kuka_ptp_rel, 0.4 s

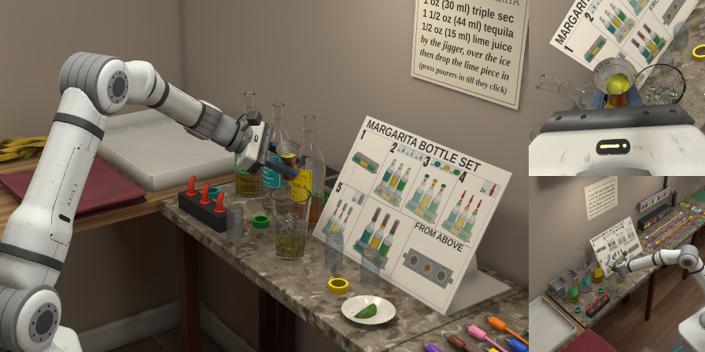R joints -41 31 91 -77 46 -39, 680 333 191, 84 -20 -51, -47 -74 -48, 31. Torso joints 398. Base. Camera 23 -1228 865, 33 86 -38, 93 -36 0

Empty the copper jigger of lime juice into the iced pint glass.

PTP_REL {A1 0.74, A2 -0.46, A3 5.73, A4 -18.36, A5 -4.36, A6 29.73}
GRIP(28.6)
